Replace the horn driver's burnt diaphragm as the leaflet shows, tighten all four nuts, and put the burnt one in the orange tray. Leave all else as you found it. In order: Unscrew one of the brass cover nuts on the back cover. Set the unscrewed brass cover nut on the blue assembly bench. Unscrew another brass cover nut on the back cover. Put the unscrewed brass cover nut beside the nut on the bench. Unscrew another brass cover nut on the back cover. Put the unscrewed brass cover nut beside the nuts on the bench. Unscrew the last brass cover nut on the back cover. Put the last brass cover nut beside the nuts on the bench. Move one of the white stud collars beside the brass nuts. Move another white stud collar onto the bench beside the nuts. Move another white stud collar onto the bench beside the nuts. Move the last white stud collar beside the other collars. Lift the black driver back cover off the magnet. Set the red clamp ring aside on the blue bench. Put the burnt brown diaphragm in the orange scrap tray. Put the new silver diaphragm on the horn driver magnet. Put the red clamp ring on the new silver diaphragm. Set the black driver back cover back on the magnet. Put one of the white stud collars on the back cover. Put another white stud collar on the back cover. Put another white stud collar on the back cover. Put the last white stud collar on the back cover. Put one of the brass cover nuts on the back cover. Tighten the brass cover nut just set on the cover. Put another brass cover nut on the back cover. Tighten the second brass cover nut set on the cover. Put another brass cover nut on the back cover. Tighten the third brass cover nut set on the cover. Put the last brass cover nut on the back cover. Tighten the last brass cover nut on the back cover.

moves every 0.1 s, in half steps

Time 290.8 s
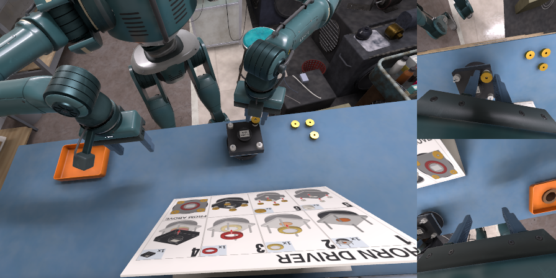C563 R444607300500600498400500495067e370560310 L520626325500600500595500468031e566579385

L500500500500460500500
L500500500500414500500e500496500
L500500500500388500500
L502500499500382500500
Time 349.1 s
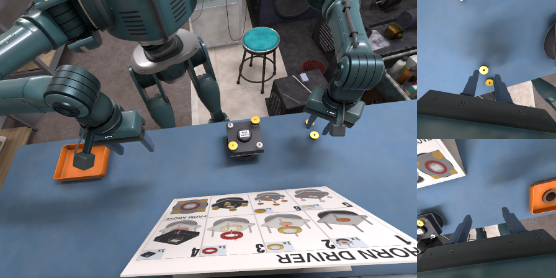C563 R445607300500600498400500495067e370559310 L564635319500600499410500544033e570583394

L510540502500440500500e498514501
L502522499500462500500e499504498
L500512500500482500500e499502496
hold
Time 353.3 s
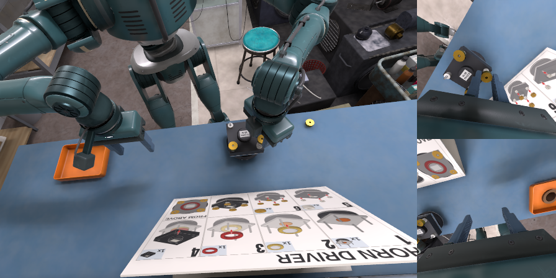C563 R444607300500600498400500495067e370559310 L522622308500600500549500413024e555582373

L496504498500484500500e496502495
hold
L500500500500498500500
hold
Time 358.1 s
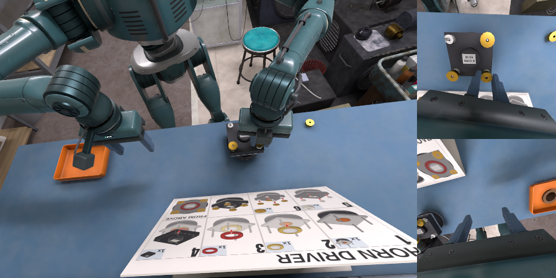C563 R444607300500600498400500495067e370559310 L521626307500600499599500485024e557576374

L500500500
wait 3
L500500500500500500510
L500500500500500500507
hold
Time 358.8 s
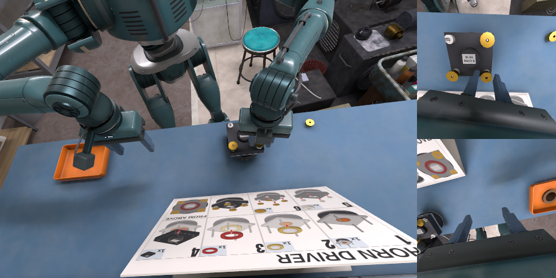C563 R445607300500600498400500495067e370559310 L521626307500600499599500485031e557576374

hold
L500500500500496500500
L500502500500460500500
L500502500500414500500
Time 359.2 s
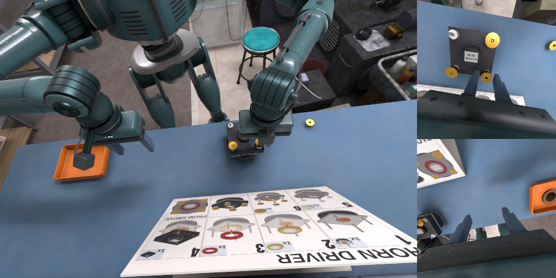C563 R445607300500600498400500495067e370559310 L521626307500600499600500505031e557577374

L500502500500388500500
L498502501500380500500e500502500
L500500500500380500500
L500498500500382500500
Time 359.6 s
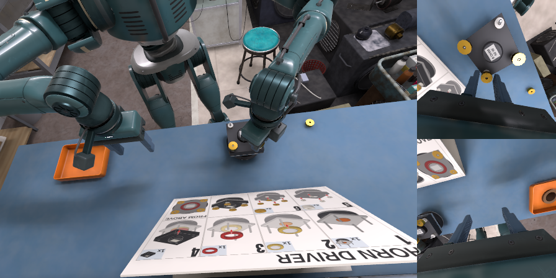C563 R444607300500600498400500495067e370559310 L521626307500600499568501573031e557578374

L500500500500382500500
L500500500500382500500e499502498
L500500500500380500500
L500500500500380500500
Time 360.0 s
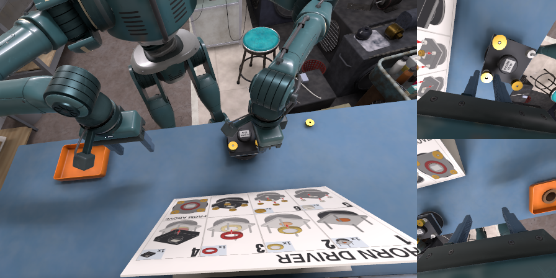C563 R444607300500600498400500495067e370559310 L521626307500600499475501597031e556579374

L500500500500382500500
L500500500500382500500e499500498
L500500500500380500500
L500500500500382500500
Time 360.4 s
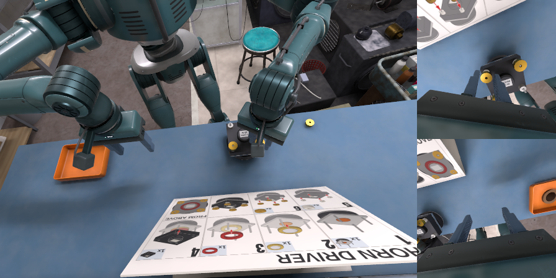C563 R445607300500600498400500495067e370559310 L521626307500600499415500552031e556580373

L501502502500382500500
L500500500500380500500e499502498
L500500500500382500500
L500498500500382500500
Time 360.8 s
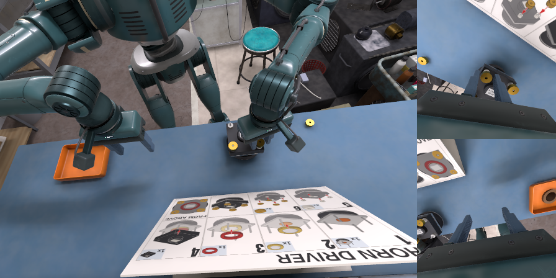C563 R444607300500600498400500495067e370559310 L521626307500600499406500467031e556581373

L500500500500382500500
L500500500500382500500
L500500500500380500500e498508501
L500500500500382500500
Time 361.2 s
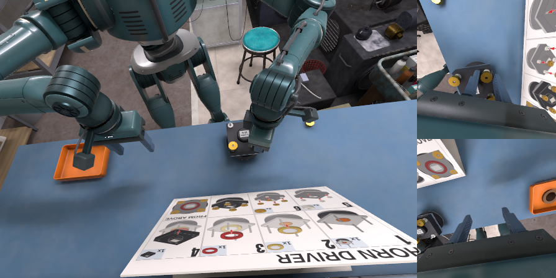C563 R445607300500600498400500495067e370559310 L522626307500600500477500403031e555583373

L500500500499382498500
L500500500499384498500e499504498
L498500501500406500500
L500500500500434500484
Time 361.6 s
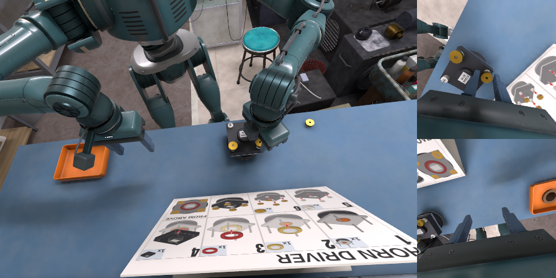C563 R444607300500600498400500495067e370559310 L521626308500600500550500413031e555585373

L500500500498466501500
L500500500500488500500
L500500500
hold
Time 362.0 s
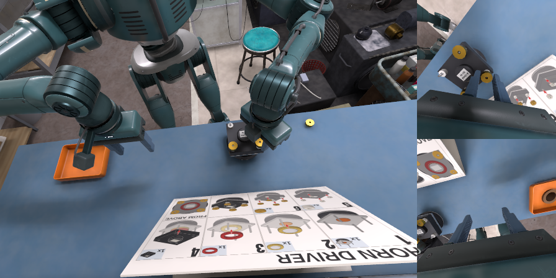C563 R444607300500600498400500495067e370559310 L521626307500600500559500419025e555585373

hold
hold
hold
L500500500500504500500
L500500500500538500500
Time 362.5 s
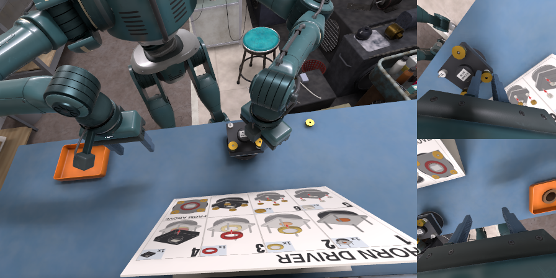C563 R445607300500600498400500495067e370559310 L521626307500600500555500417024e555585373

L500500500500582500500
L500500500500608500500
L500500500500614500500e504488502
L500500500500612500500
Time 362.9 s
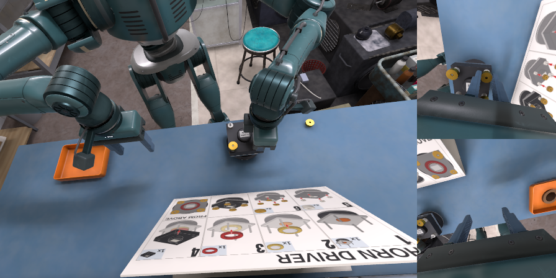C563 R445607300500600498400500495067e370559310 L521626307500600499490499400024e555584373

L500500500500612500500
L500500500500614500500
L500500500500614500500e503490500
L500500500500612500500
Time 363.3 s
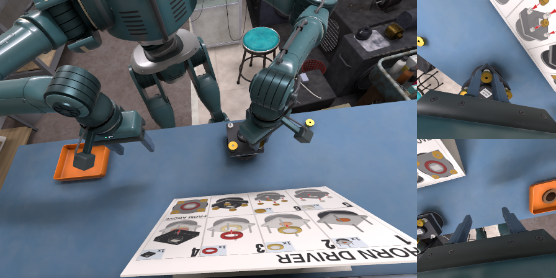C563 R445607300500600498400500495067e370559310 L521626307500600499413500450024e556582374

L500500500500612500500
L500500500500614500500
L500500500500612500500e502488499
L500500500500614500500
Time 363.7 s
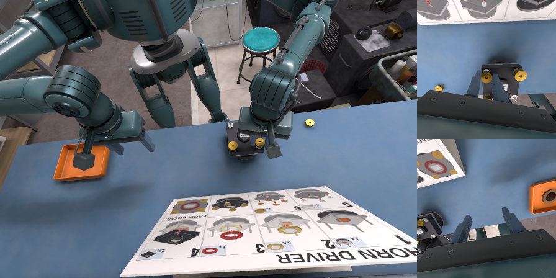C563 R445607300500600498400500495067e370559310 L521626307500600499405500531024e556580374

L500500500502612499500
L500500500502612499500
L500500500500614500500
L500500500500614500500e502488499
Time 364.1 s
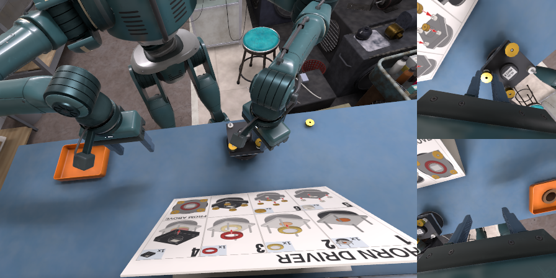C563 R444607300500600498400500495067e370559310 L521626307500600499461501592024e556580374

L500500500500612500500
L500500500500612500500
L500500500500614500500
L500500500500616500500
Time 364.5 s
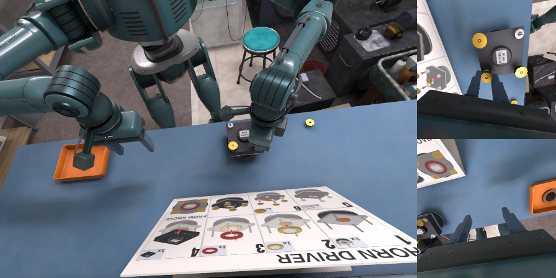C563 R444607300500600498400500495067e370559310 L521626307500600499543501590024e557578374

L500500500500612500500e501494502
L500500500500612500500
L500500500500614500500
L500500500500614500500
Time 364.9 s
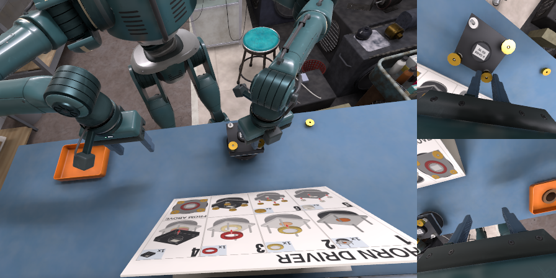C563 R445607300500600498400500495067e370559310 L521626307500600499596501528024e557577374

L500500500500610500500e501494502
L500500500500574500500
L500500500500530500500
hold
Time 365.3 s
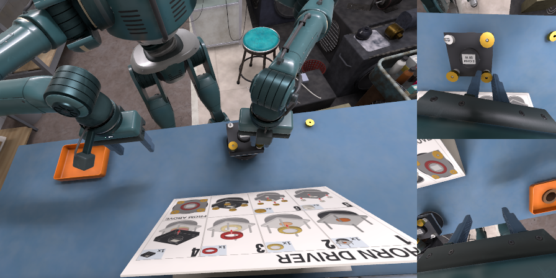C563 R445607300500600498400500495067e370559310 L521626307500600499599500484024e557577374

hold
L500500500500500500510
L500500500500500500507
L500500500500496500500
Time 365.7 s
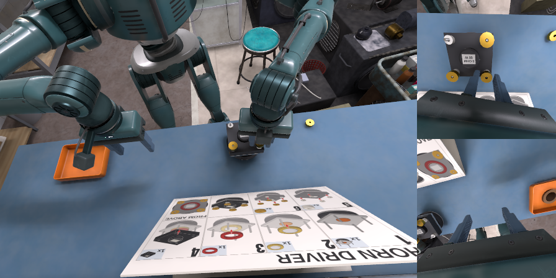C563 R445607300500600498400500495067e370559310 L521626307500600499599500484031e557577374

L500500500500460500500
L500500500500414500500
L500500500500388500500e501502502
L500500500500382500500
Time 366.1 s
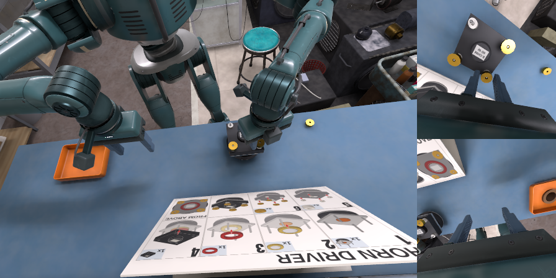C563 R444607300500600498400500495067e370559310 L521626307499600499593501537031e557577374

L500500500500382500500
L498500501500382500500e499500498
L500500500500382500500
L500500500500382500500
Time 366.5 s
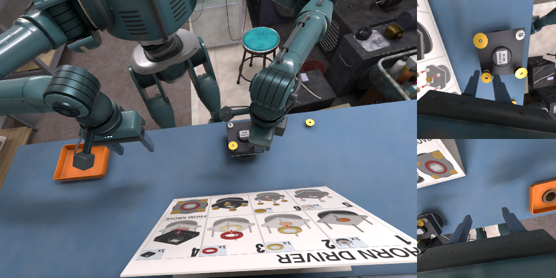C563 R445607300500600498400500495067e370559310 L521626307500600499531501595031e557578374

L500500500500380500500
L500500500500382500500e499502498
L500500500500380500500
L500500500500380500500
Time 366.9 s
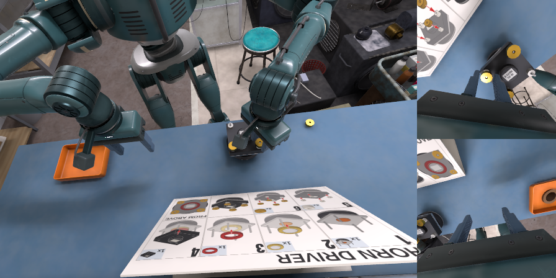C563 R444607300500600498400500495067e370559310 L521626307500600499446501584031e556579374

L500500500501382502500
L500500500501382502500e499500498
L500500500500382500500
L500500500500382500500
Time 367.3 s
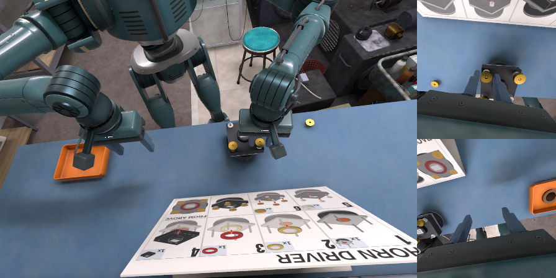C563 R444607300500600498400500495067e370559310 L521626307500600499400500500031e556580374

L500500500500382500500
L500500500500382500500
L500500500500382500500e499502498
L500500500500380500500
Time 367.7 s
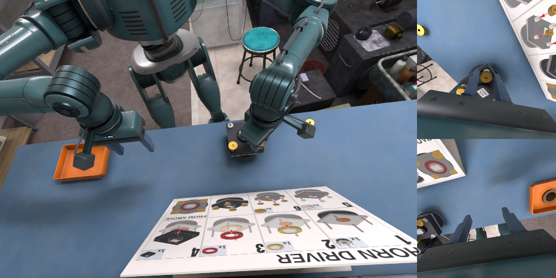C563 R445607300500600498400500495067e370559310 L521626307500600499437499422031e556582373

L500500500500380500500
L500502500500382500500
L500500500500382500500
L500500500500384500500e500504500
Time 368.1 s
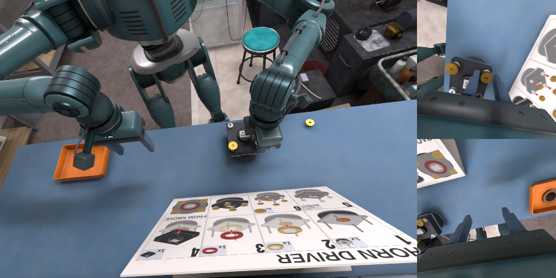C563 R445607300500600498400500495067e370559310 L521626307500600499521500402031e555585373

L500500500500406500500
L500500500500436500484
L500500500500466500500
hold
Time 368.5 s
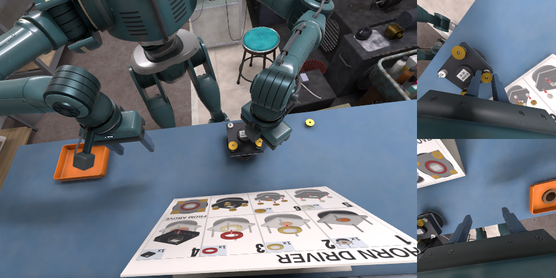C563 R444607300500600498400500495067e370559310 L522626307499600499558500419024e555585373

L500500500500498500500
L500500500500502500500
L500500500500538500500
L500500500500584500500
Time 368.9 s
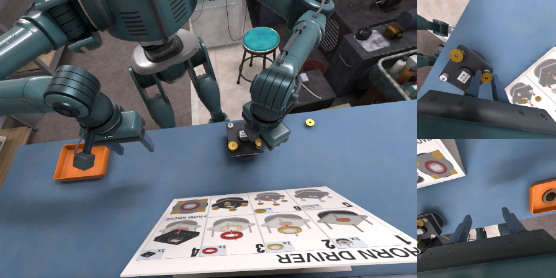C563 R445607300500600498400500495067e370559310 L522626307500600499542500409024e555585373

L500500500500608500500
L500500500500612500500
L500500500500612500500e503486500
L500500500500612500500
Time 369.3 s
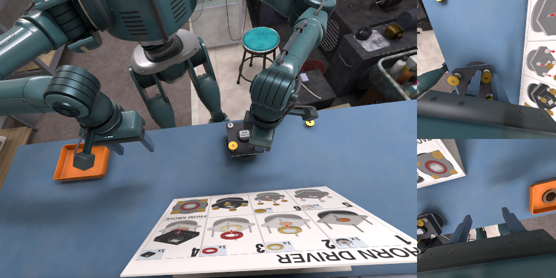C563 R445607300500600498400500495067e370559310 L522626307500600500460499408024e555583373

L500500500500614500500
L500500500500614500500
L500500500500612500500
L500500500500612500500e504486502
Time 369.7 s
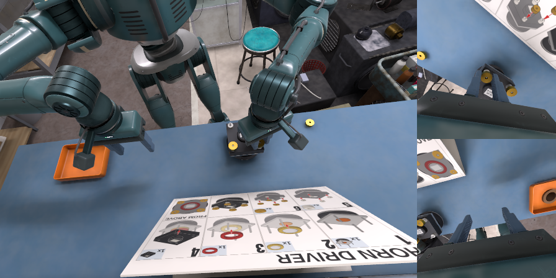C563 R445607300500600498400500495067e370559310 L521626307500600499409500459024e556582373

L500500500500614500500
L500500500500614500500
L500500500500612500500
L500500500500612500500
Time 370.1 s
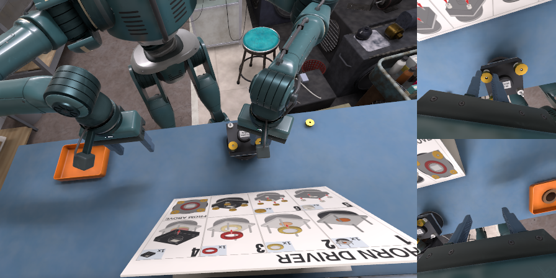C563 R444607300500600498400500495067e370559310 L521626307500600499414500551024e556580374

L500500500500612500500
L500500500500614500500e502488499
L500500500500614500500
L500500500500614500500
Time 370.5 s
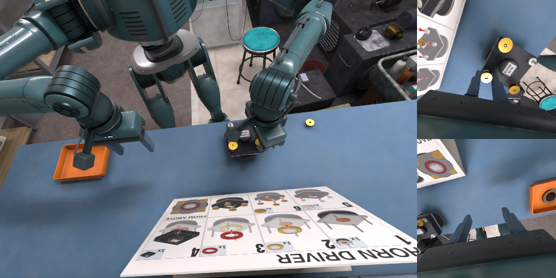C563 R444607300500600498400500495067e370559310 L521626307500600499470501596024e556579374

L500500500500614500500
L500500500500612500500
L500500500500612500500e501492502
L500500500500614500500
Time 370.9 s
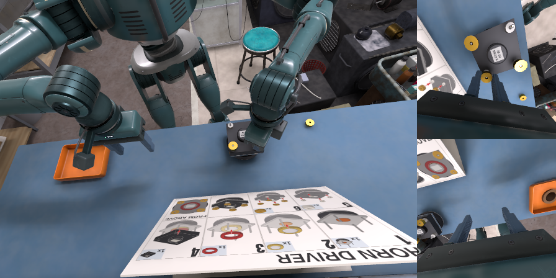C563 R445607300500600498400500495067e370559310 L521626307500600499561501579024e557578374

L500500500502614499500
L500500500502612499500
L500500500500614500500
L500500500500610500500e503492503
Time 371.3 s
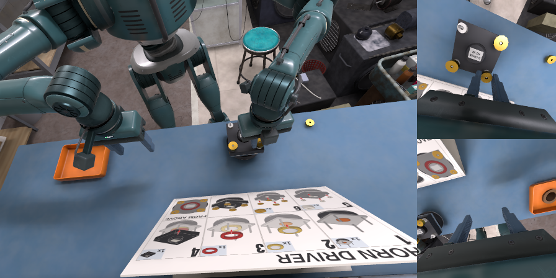C563 R445607300500600498400500495067e370559310 L521626307500600499600500508024e557577374

L500500500500576500500
L500500500500532500500
hold
hold
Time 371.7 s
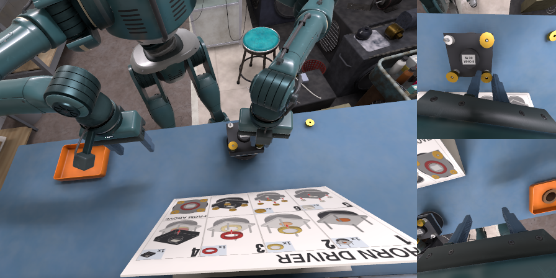C563 R445607300500600498400500495067e370558310 L521626307500600499599500484024e557576374

L500500500500500500510
L500500500500500500507
hold
hold
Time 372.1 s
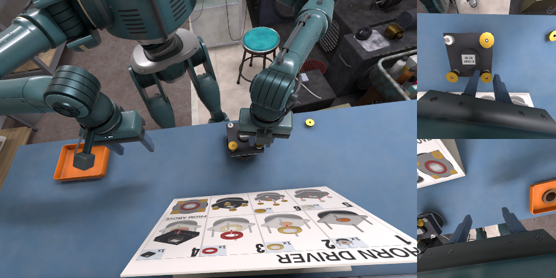C563 R444607300500600498400500495067e370558310 L521626307500600499599500484031e557576374

L500500500500480500500
L500500500500436500500
L500500500500398500500
L500500500500384500500
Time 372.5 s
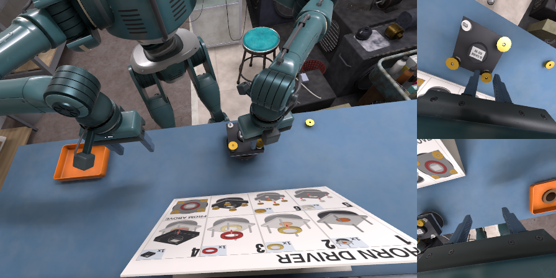C563 R445607300500600498400500495067e370558310 L521626307500600499597501526031e557577374

L500500500500382500500e500502500
L498502501500382500500
L500500500500382500500
L500500500500380500500
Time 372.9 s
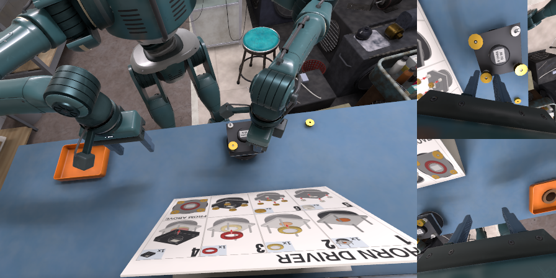C563 R445607300500600498400500495067e370558310 L521626307500600499531501595031e556579374

L500500500500382500500e499502498
L500500500500382500500
L500500500500382500500
L500500500500380500500
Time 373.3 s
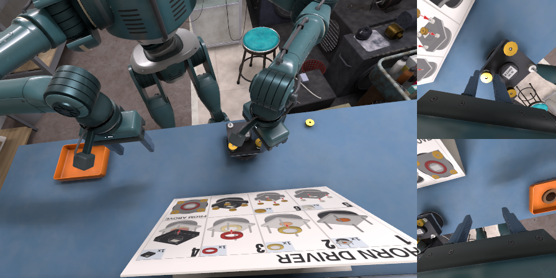C563 R445607300500600498400500495067e370558310 L521626307500600499446501584031e556580374

L500500500500380500500e499502498
L500500500500382500500
L500500500500382500500
L500500500500382500500
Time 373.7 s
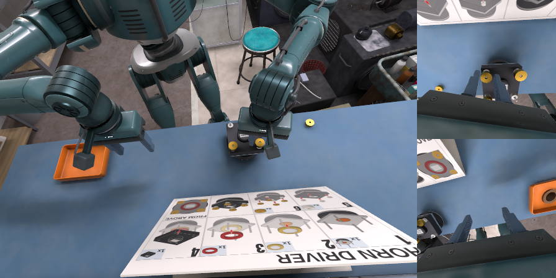C563 R445607300500600498400500495067e370559310 L521626307500600499401500511031e556581374

L500500500500380500500
L500500500500382500500e500506503
L500500500500382500500
L500500500500380500500
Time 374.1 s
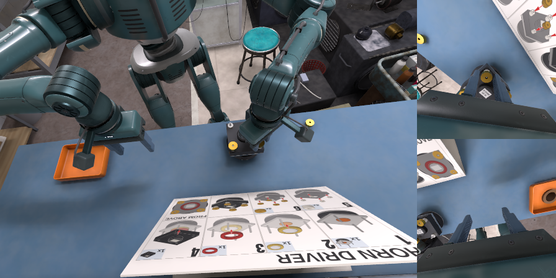C563 R445607300500600498400500495067e370558310 L521626307500600500429500430031e555583373

L500502500500380500500e498508501
L500500500498382501500
L500500500498382501500
L500500500500382500500
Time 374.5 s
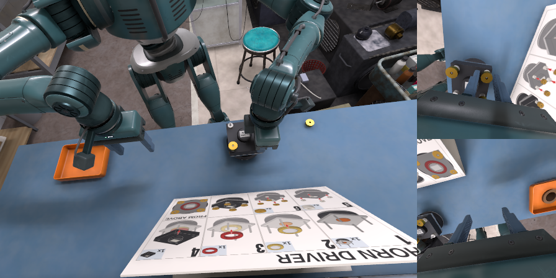C563 R445607300500600498400500495067e370558310 L522626307499600499509499400031e555586374

L499500498500392500500e497508500
L498500501500420500500
L500500500500450500484
L500500500500478500500
